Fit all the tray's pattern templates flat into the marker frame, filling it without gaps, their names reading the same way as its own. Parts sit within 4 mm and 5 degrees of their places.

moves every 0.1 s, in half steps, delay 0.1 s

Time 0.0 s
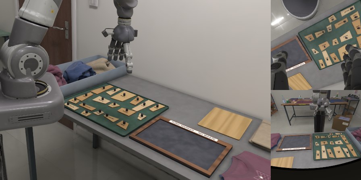C524 R491604554500600500460500591152t500408676i530590678m500590678r470590678e451486479

hold
B505500503
B517500509
B533501518
B545501525
B550501527
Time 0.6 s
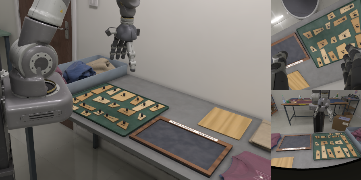C524 R496604562500600500456500590152t500408676i530590678m500590678r470590678e456486483

B549501526
B542501523
B529501516
B513500507
hold
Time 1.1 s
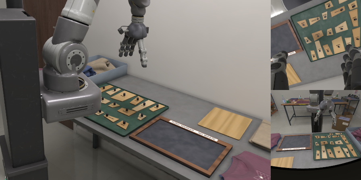C524 R506604579500600500449500586152t500408676i530590678m500590678r470590678e475486499

hold
hold
hold
hold
hold
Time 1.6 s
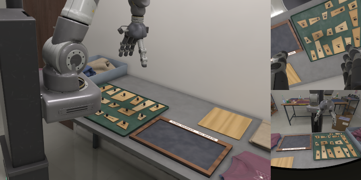C524 R506604578500600500449500586152t500408676i530590678m500590678r470590678e475486498

Ri500502499r500502499
Ri500510495r500510495
Ri500520490r500520490
Ri500523487r500523487
Ri500524484r500524484
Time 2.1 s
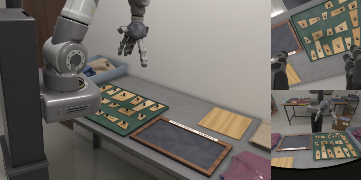C524 R506604578500600500449500586152t500408676i530604672m500590678r470604672e475486498

hold
Ri500510492r500510492
hold
hold
R494512503500496500500t500508500m500493500
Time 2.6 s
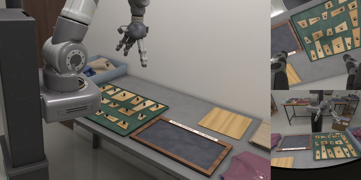C524 R506604578500600500449500586152t500407676i530625657m500590678r470625657e475486498

R487526505500490500500t500512500m500488500
R486546506501482501500t500511500m500489500
R486564506501476501500t500509499m500490499
R489578503501472501500t500507499m500489499
R489582503501470501500t500507500m500489500
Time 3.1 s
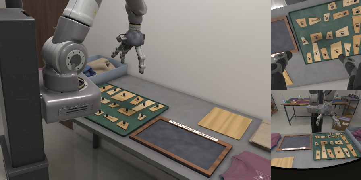C524 R502618580499600500434499575127t500423676i530625657m500572678r470625657e480490504

R492576503503472500500t500507500m500488500
R493566502503476500500t500507500m500488500
R496546502501484501500t500508500m500488500
R496528502501490501500t500508499m500488500
R499512501t500508499m500488500
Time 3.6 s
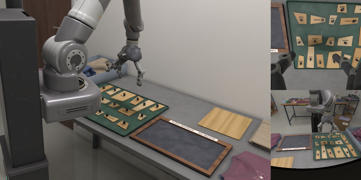C524 R501633580498600501421498561102t500431676i530625657m500556678r470625657e486495510

Rt500509500m500488500
Rt500509500m500488500
Rt500510500m500488500
Rt500510500m500488500
Rt500510500m500488500
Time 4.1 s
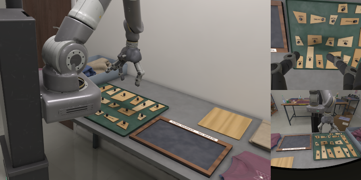C524 R501634581498600501420497561071t500444676i530625657m500538678r470625657e486496511

Rt500512500m500488500
Rt500512500m500489500
Rt500512500m500495500
Rt500512500m500496500
Rt500512500
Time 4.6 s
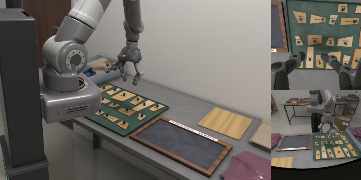C524 R501634581498600502421497561039t500462676i530625657m500524678r470625657e486496511

Rt500512500
Rt500505500m500499500
Rt500505498i500498502m500490497r500498502
Rt500511496i500495505m500480492r500495505
R500502500t500505500i500500499m500502500r500500499
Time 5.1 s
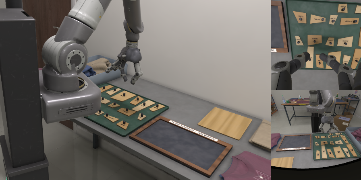C524 R501634581498600502421497561016t500474675i530623658m500513675r470623658e486496511

R499512499i500502498r500502498
R500524500i500503497r500503497
R500540500m500505502
R500554500
R500566500
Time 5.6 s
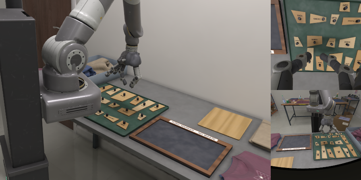C524 R501641581498600501421497561022t500476676i530624657m500522678r470624657e488498513

R500572500
R499574499
R499572499
R500564500
R500554500
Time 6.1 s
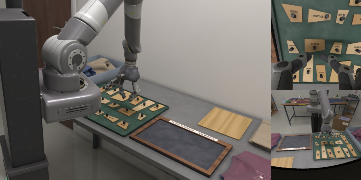C524 R500661580498600501421498561023t500476676i530624657m500522678r470624657e493509523

R500538500
R501522499
R500510500
hold
hold
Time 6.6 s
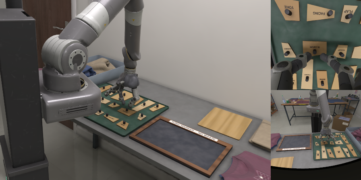C524 R500669581498600501421497561023t500476676i530624657m500522678r470624657e495515528

hold
R503510500
R506520500
R506524500500498500500
R503524500
R501520499
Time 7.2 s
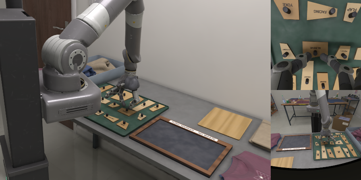C524 R501672581498600501420497560023t500476676i530624657m500522678r470624657e496518530

R500516500
R500508500
hold
hold
Rt500504500m500495500
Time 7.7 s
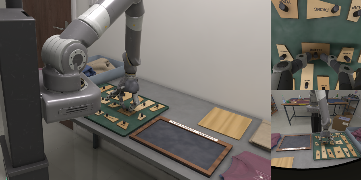C524 R501676581498600501420498560023t500476676i530624657m500522678r470624657e496520532

hold
Rt500504500m500494500
Rt500504500m500494500
Rt500504500m500494500
Rt500504500m500499499
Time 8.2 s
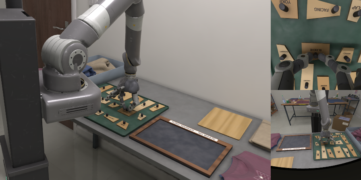C524 R501676581498600501420498560011t500481676i530624657m500515679r470624657e496520532

Rt500501499m500496498
Rt500506498i500496504m500488495r500496504
Rt500510496i500493506m500481492r500493506
Rt500511495i500493506m500480491r500493506
Rt500512495i500492506m500481492r500492506
R500492500i500492506r500492506
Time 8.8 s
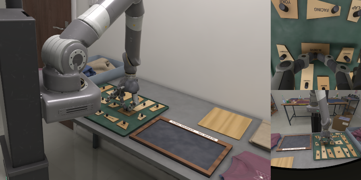C524 R501676580498600501420498560007t500483675i530618663m500513678r470618663e496520532

R500482500i500492506r500492506
R501470499i500492505r500492505
R505464494i500492505r500492505
R516466480i500492505r500492505
R528472463i500492505r500492505
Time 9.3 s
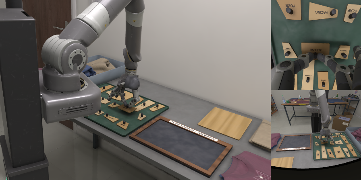C524 R502669579498600502420498560007t500483675i530606671m500513678r470606671e496516528

R544480443
R555488428
R562494421
R563498420499502499500
R562500421
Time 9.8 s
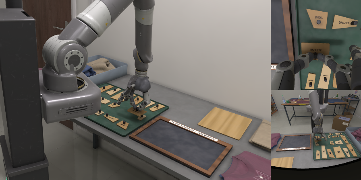C524 R516665562498600502420497560007t500483675i530599675m500513678r470599675e502510516

R562500421
R562500421
R563500420
R560500420
R562500421
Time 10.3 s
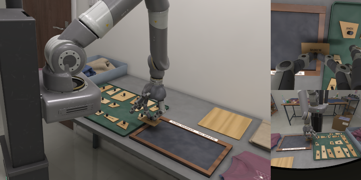C524 R535665538499600501420498560007t500483675i530599675m500513678r470599675e513508497

R562500421
R562500421
R562500421
R562498421
R562498421499500499500
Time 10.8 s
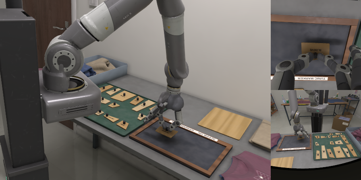C524 R553665516499600501420498560007t500483675i530599675m500513678r470599675e520510479

R560500420
R562500421
R562500421
R562500421
R560500422
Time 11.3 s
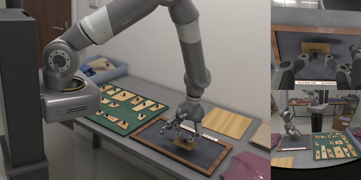C524 R568665496499600501420498560007t500483675i530599675m500513678r470599675e523513466

R555502431
R544508443
R531516460
R519522477
R509524490
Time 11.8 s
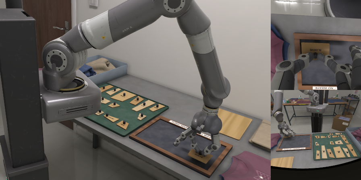C524 R580668480498600501420498560007t500483675i530599675m500513678r470599675e527519454

R503524494
R500514497
hold
hold
R501502501501500499500
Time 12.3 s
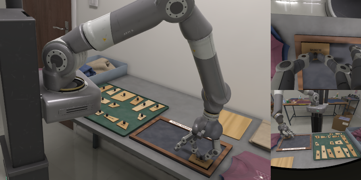C524 R581672479499600501420499560007t500483675i530599675m500513678r470599675e529523454

R503506503503500500500
R501508501
R500510500
R499508499
R500506497
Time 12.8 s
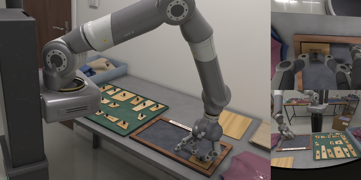C524 R581674479499600502420498560007t500483675i530599675m500513678r470599675e530524453

R500504494
R501500493
hold
hold
hold
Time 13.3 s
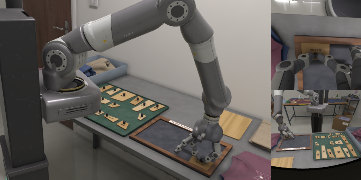C524 R581674478499600502420498560007t500483675i530599675m500513678r470599675e530525453

Rt500506498m500491497
R500500500t500499500m500499500
Rt500498500m500501500
Rt500497500m500502500
Rt500497500m500503500
Rt500495500i500507496m500507499r500507496
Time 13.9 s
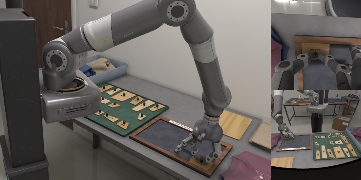C524 R581674478499600502420498560012t500480676i530599675m500516678r470599675e530525453

Rt500497500i500514491r500514491
Ri500515491m500504500r500515491
Ri500514490r500514490
Ri500513490r500513490
R500494500
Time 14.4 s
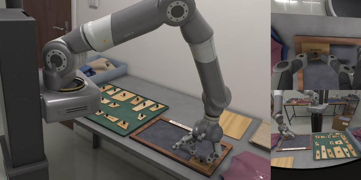C524 R581674478499600502420498560022t500477676i530618663m500522678r470618663e530525453

R500484500i500506495r500506495
R496474504
R491468510
R480474522i500501499r500501499
R465486541e489474533
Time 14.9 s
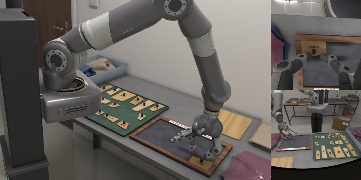C524 R580668480499600502420498560022t500477676i530624658m500522678r470624658e528521453

R449496559
R438498573
R431500578i500502498r500502498
R430500579
R428500581
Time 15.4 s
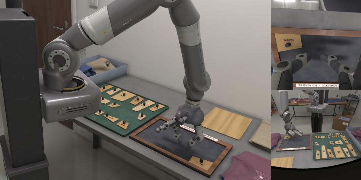C524 R562668500499600502420498560022t500477676i530623659m500522678r470623659e523513469

R430498582
R428500581i500503497r500503497
R430500579
R430500579
R431500581
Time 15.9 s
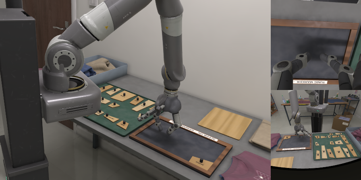C524 R543667522499600502420498560022t500477676i530622659m500522678r470622659e517509488

R428500581
R431500581
R430500579
R430500579
R430500579
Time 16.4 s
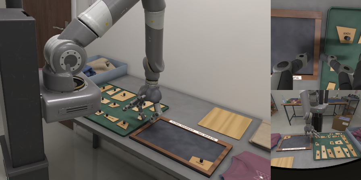C524 R523667545499600502420498561022t500477676i530622659m500522678r470622659e507508507

R430500579
R428500581
R430498582
R431498581
R431500581
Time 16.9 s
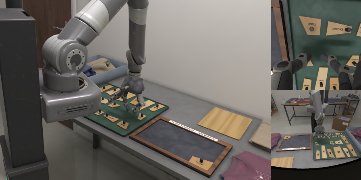C524 R503667567499600502420498560022t500477676i530622659m500522678r470622659e495510523

R430500579
R430500579
R430500579e454518544
R430500579e454522544
R430500579e456524541
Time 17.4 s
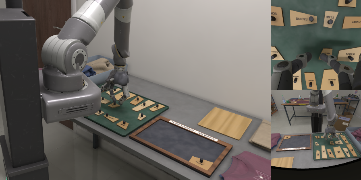C524 R486668587499600501420498560022t500477676i530622659m500522678r470622659e485514533

R431498581e458526540
R434502575e461530540
R442508566e466532537
R457514550e476530529
R473514532e484524520
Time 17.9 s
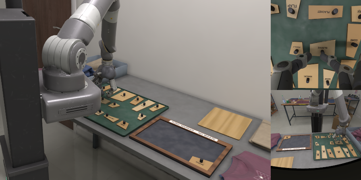C524 R467669608499600501420499560022t500477676i530622659m500522678r470622659e473523546

R485510516e492514512
Re499506504
hold
R500498500
R500498500499500501500
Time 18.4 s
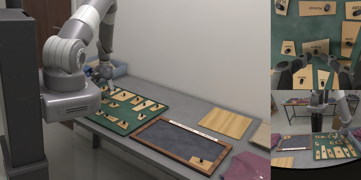C524 R465671610499600502420498560022t500477676i530622659m500522678r470622659e472525547

hold
hold
hold
R500514500
R500528500
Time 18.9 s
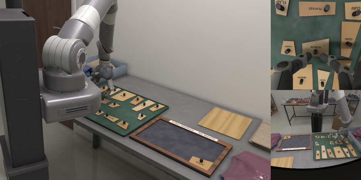C524 R465672611498600501420498560022t500477676i530622659m500522678r470622659e472526548

R499528499
R499516499
R500506497
R501502499
hold
hold
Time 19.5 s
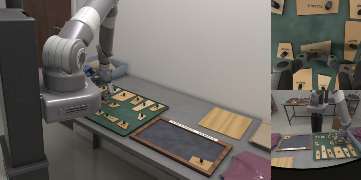C524 R465676610498600501420498560022t500477675i530622659m500522678r470622659e472529549

Rt500503501i500502498m500496500r500502498
Rt500504501m500495500
Rt500504500m500495500
Rt500505500m500495500
Rt500506500m500495500
Rm500494500
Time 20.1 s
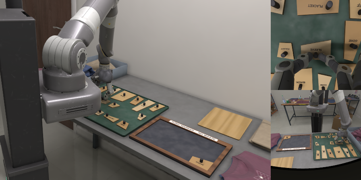C524 R465676610499600501420498560011t500481676i530621660m500516678r470621660e472529549

Rt500502499m500496498
Rt500506497i500501499m500489495r500501499
Rt500511495i500496503m500482492r500496503
Rt500512495i500493506m500481491r500493506
Rt500512495i500493506m500480491r500493506
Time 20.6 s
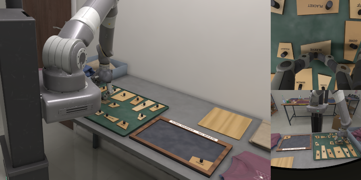C524 R465676610499600501420498560008t500483676i530617664m500514678r470617664e472529549

R500492500t500510496i500495504m500484493r500495504
R500482500t500506498i500495504m500489496r500495504
R503470497t500505498m500491497
R507464493
R518466484
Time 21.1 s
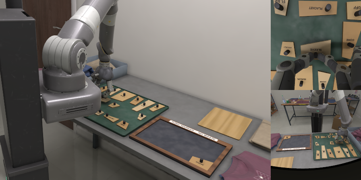C524 R465670610498600501420498560008t500483676i530607671m500514678r470607671e472524547

R533472470r500501499
R552480450
R567486436500500500500
R575494428
R578498425
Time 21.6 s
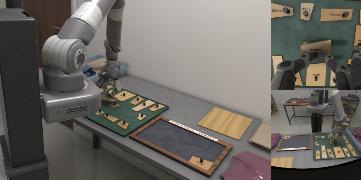C524 R480665596499600502420498560008t500483676i530606671m500514678r470603673e481516537

R578500425t500506498m500490496
R578500425
R578500425t500507497m500488495
R578500425t500506498i500501499m500490496
R579500426t500508497m500488495
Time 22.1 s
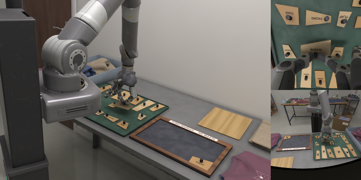C524 R502665575498600502420498560008t500483676i530606672m500514678r470603673e494511524

R578500425m500486494
R578500425t500510496m500484493
R578500425t500511496m500483493
R578498425t500512495m500481492
R578498425
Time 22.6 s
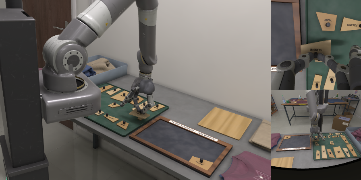C524 R522665556498600502420498560007t500483676i530603674m500514678r470603673e504510512

R578500425499500499500t500512495e533500449
R578500425e530502449
R578500425e533504443
R578500425e533508441
R579500426e530510441
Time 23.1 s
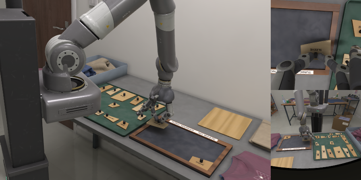C524 R543665535499600501420498560007t500483676i530603674m500514678r470603673e515510497

R578500425e529512442
R579500426
R578500425
R578500425
R578498425
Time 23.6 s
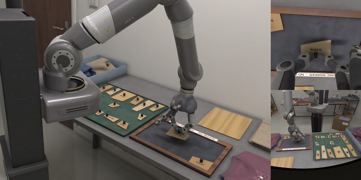C524 R565665514498600501420498560007t500483676i530603674m500514678r470603673e523514480

R578500425
R575502428
R567502436t500510496m500484493
R553506448t500509496m500486494r500504497
R535516465t500505498m500492497
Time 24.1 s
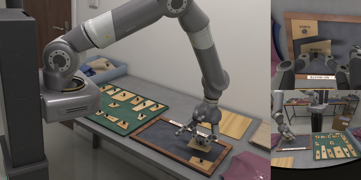C524 R586666494498600501420498560007t500483676i530603674m500514678r470603673e530522464

R522522479
R511524491r500506496
R506522497
R500514500
hold
